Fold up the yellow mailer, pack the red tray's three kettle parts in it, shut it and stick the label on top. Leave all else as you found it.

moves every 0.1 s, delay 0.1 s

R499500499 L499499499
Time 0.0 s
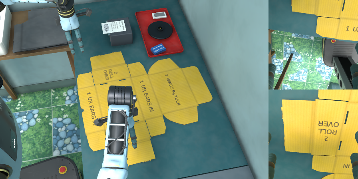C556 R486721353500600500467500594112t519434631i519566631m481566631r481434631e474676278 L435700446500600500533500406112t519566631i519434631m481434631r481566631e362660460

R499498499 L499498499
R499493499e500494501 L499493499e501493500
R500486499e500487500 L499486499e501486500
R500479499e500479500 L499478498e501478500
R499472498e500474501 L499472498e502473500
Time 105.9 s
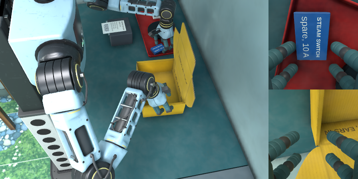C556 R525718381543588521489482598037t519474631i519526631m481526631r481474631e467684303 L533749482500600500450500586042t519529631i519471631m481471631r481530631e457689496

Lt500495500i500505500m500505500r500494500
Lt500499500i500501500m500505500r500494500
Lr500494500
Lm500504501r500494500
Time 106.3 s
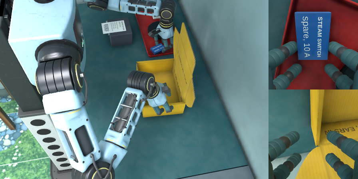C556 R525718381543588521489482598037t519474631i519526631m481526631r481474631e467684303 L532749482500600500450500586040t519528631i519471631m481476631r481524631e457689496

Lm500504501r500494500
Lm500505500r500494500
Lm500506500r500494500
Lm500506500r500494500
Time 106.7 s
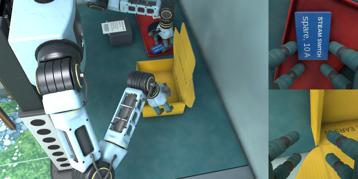C556 R525718381543588521489482598037t519474631i519526631m481526631r481474631e467684303 L533749482500600500450500586040t519528631i519471631m481481631r481517631e457689496

Lm500506500r500494500
Lm500506500r500494500
Lm500506500r500494500
Lm500506500r500494500
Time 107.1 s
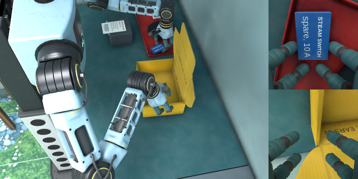C556 R525718381543588521489482598037t519474631i519526631m481526631r481474631e467684303 L533749482500600500450500586040t519528631i519471631m481488631r481510631e457689496

Lm500506500r500494500
Lm500506500
Lt500497499i500505499m500504498r500496498
Lt500493498i500511497m500508495r500492495
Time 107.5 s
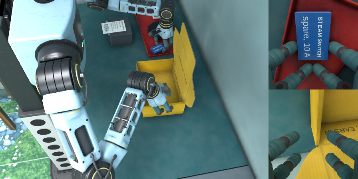C556 R525718381543588521489482598037t519474631i519526631m481526631r481474631e467684303 L533749482500600500450500586040t519527631i519472631m481493632r481506632e457689496

Lt500489497i500516496m500513492r500486492
Li500516496m500513493
L499497500
L499492500
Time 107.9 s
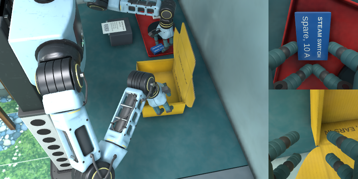C556 R525718381543588521489482598037t519474631i519526631m481526631r481474631e467684303 L532749482500600500450500586037t519526631i519473631m481494630r481505630e457689496

L500475500
L500461500
L499463500
hold
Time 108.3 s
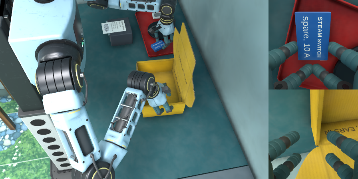C556 R525718381543588521489482598037t519474631i519526631m481526631r481474631e467684303 L533740482500600500450500586037t519526631i519473631m481494630r481505630e458688498

hold
hold
hold
hold
R500497499502502503500 L497495497500508500500
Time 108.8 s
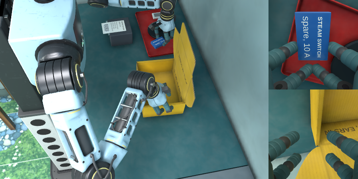C556 R525719381543588521489482598037t519474631i519526631m481526631r481474631e467684303 L533738482500600500450500586037t519526631i519473631m481494630r481505630e458687498

R501495497505505507500 L494491495500516500500
R502493496507507509500 L492488493500522500500
R502492495507509510500 L491487492500524500500
R503492495507509511500 L491487492500525500500
